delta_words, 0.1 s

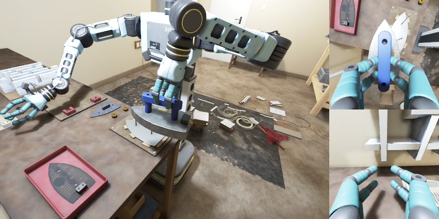R -594 419 512, -56 26 -79, -81 0 58, 28, tips 19 -22 131, 19 22 131, -19 22 131, -19 -22 131. L 14 248 412, -16 99 6, 36 0 93, 18, tips 19 18 130, 19 -17 130, -19 -17 130, -19 17 130. Base. Camera 491, 3 57 82, 100 -5 0

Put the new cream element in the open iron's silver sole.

R right 0 tipaway 0 close 1t500500500i500499500m500500500r500500500 L right 1 up 1 near 1 tipaway 0 close 15t500467482i500548453m500549451r500451455 B501453505
